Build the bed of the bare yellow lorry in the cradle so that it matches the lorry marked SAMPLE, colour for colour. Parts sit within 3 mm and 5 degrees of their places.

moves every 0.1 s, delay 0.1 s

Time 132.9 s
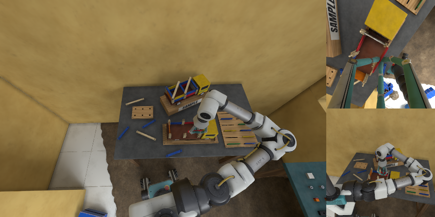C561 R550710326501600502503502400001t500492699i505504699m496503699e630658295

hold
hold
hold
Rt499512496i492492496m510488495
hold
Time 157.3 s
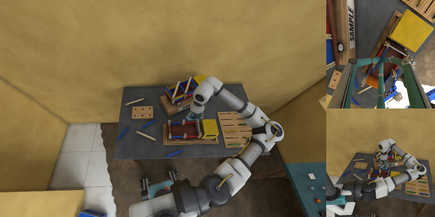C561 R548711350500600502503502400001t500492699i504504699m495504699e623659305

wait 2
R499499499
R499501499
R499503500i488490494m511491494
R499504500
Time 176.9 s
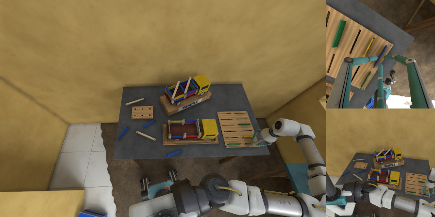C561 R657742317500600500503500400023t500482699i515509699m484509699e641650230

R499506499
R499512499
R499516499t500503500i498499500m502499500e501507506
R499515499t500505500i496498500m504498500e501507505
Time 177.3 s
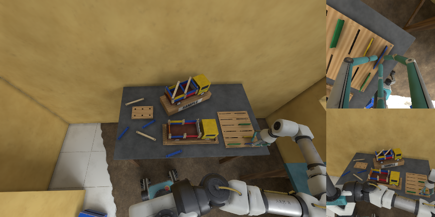C561 R657745317500600500503500400023t500482699i515509699m484509699e641650231

R499510500t500505500i496498500e501506505
R499505500t500505500i496498500m504498500e501503504
Rt500505500i496498500m504498500e501503505
Rt500505500i496498500m504498500
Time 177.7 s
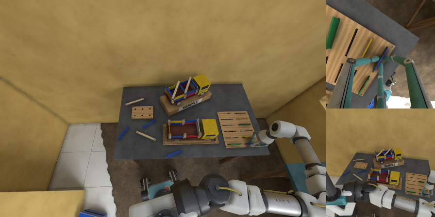C561 R657749317500600500503500400011t500489699i511506699m489506699e641651232

Rt500505500i496497500m504498500
Rt500499500i496497500m504497500
Rt500499500i495496500m499500500
Ri495496500m498500500
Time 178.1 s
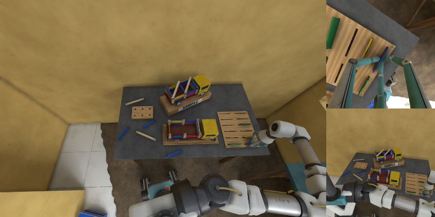C561 R657749317500600500503500400005t500490700i507505700m493505700e641651232

Rt500506498i496497498m504497498
Rt500511496i492495495m511493496
Rt500514495i488492493m515491494
R499495499i488491494m512492495
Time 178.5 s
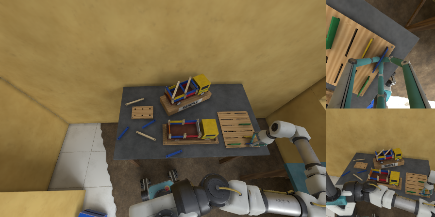C561 R657749317500600500503500400002t500491699i504504699m495504699e641651232

R499489499i488490494
R493481499i488491494m512492495
R482473497
R467469495
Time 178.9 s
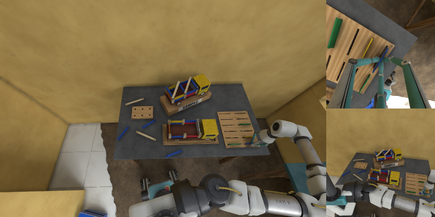C561 R656745317500600500503500400001t500492699i504504699m495504699e641651231

R454467493e498496489
R444469492e498497489
R439471493e498497492
R436473493e499496496
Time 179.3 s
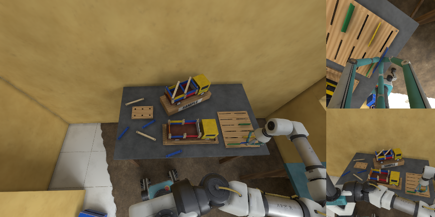C561 R641735315501600501503501400001t500492699i504504699m495504699e640649227

R435474494500500501500e500498501
R435475495e502499505
R436476497e503500513
R435476499500501501500e504501520
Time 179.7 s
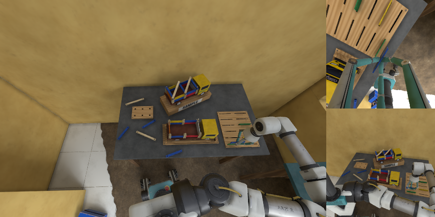C561 R619727314501600501503501400001t500492699i504504699m495504699e640648226

R435476502e505503528
R436476504e505504536
R436476505500500500500e505507545
R436477507
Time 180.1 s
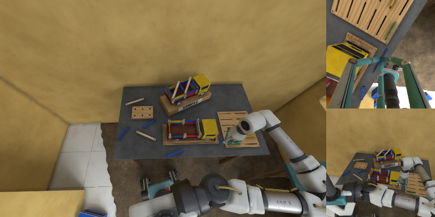C561 R598719314500600501502501400001t500492699i504504699m495504699e642648235

R436477509
R436478511500500501500
R436479513
R436481514501500501500
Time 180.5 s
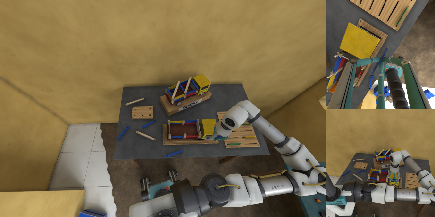C561 R576711318501600502502502400001t500492699i504504699m495504699e642651256

R436484515
R442491514
R451499512500500500500
R465507508
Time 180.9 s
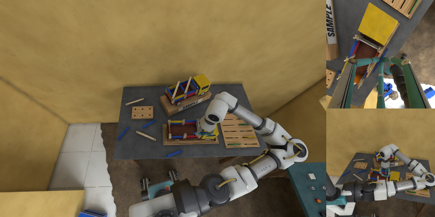C561 R556707323500600502502502400001t500492699i504504699m495504699e635656284

R480510503
R491510501
hold
hold
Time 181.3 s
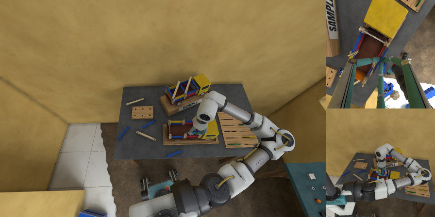C561 R549710325500600502502502400001t500492699i504504699m495504699e630659295

hold
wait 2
R499500499
R499502500501501500500
R499504499
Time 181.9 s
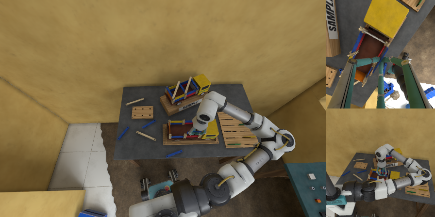C561 R549711325500600502502502400001t500492699i504504699m495504699e630659295

R499504499
R499505499
R499505499
R499506498
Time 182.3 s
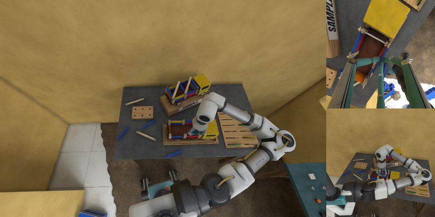C561 R549712325500600503501503400001t500492699i504504699m495504699e630659294

R499505498
R499505498
R499505499
R499505499
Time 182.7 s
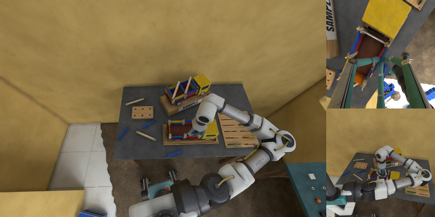C561 R549715325500600503501503400001t500492699i504504699m495504699e630660294

R499505499
R499505499
R499506499
R499506498
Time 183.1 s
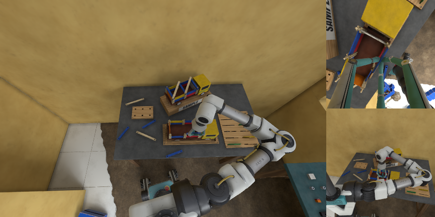C561 R549717325500600503501503400001t500492699i504504699m495504699e631660293

R499506498
R499505499500500500500
R499504499
R499503499
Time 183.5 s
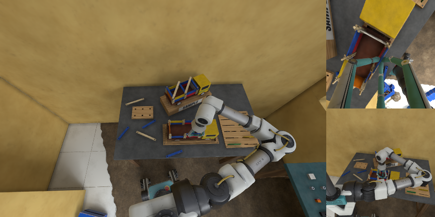C561 R549719325500600503501503400001t500492699i504504699m495504699e631661293

hold
hold
hold
hold
hold
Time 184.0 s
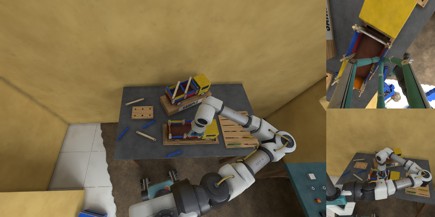C561 R549720325500600503501503400001t500492699i504504699m495504699e631661293

hold
R499499498
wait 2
R499503499
R499507498501499500500t500509497i491494496m509494496
R499510498t500503499i497498499m503498499
R499509498t500499500i501500500m499500500
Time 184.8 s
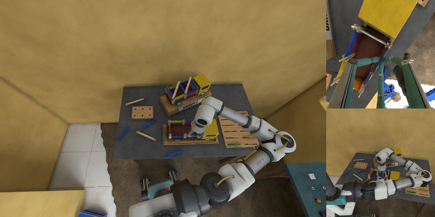C561 R549722325500600503502503400001t500492699i504504699m495504699e631661293

Rt500499500i501500500m499500500
R499502499t500498500i502501500m498501500
Rt500498500m498501500
Rt500495500i507503500m495503500
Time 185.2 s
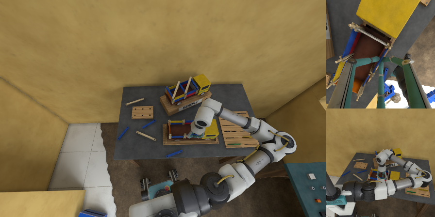C561 R549724325500600503502503400005t500489700i506505700m494505699e631661292

Rm495502500
Rm495501500
hold
hold
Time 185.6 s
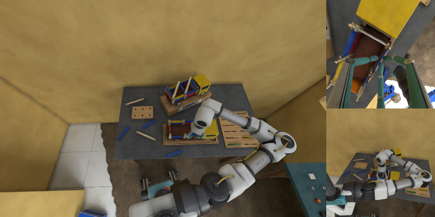C561 R549724325500600504502504400017t500485700i512508700m488508699e631661292

R499495499499500500500
R499491499497500500500
R499487500495500499500
R499485501494499499500e497497506
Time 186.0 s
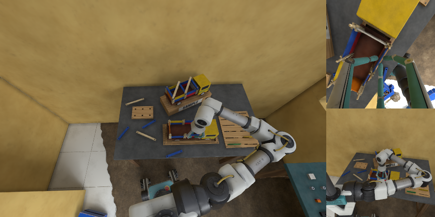C561 R549723325500600502502502400018t500485700i513508700m487508699e631661292

R498486501494499499500e495496508
R499488500
R499492499
hold
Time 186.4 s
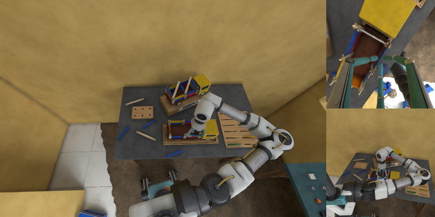C561 R549719324501600496503496400018t500485700i513508700m487508699e629660295

hold
Rt500503500i498498500m502499500
Rt500505500i496497500m504498500
Rt500505500i496497500
Rt500505500i495497500m504498500
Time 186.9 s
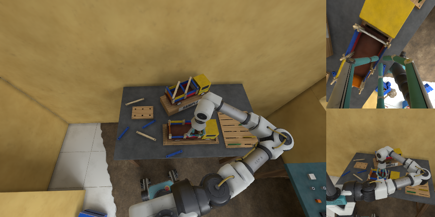C561 R549718325501600495503495400013t500487700i511507700m489507699e629660296

Rt500505500i495497500m504498500
Rt500505500i495497500
Rt500505500i496497500m504498500
Rm504498501
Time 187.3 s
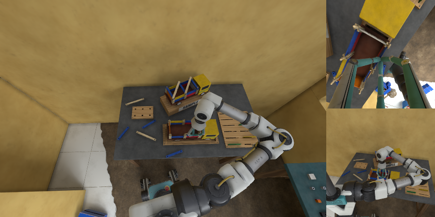C561 R549718325501600495503495400001t500494700i505503700m493504699e629660296

Rm504497500
Rt500505498i494496497m504497498
Rt500507498i492495497m506496497
Ri491495497
Rt500507498i492495497
hold
Rt500506498i493495497m505497498
hold
Rt500505498i493496497
hold
hold
Rm506496498
Rm506496497
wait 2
Rt500505497
R499500498501500500500
R499502498503501501500
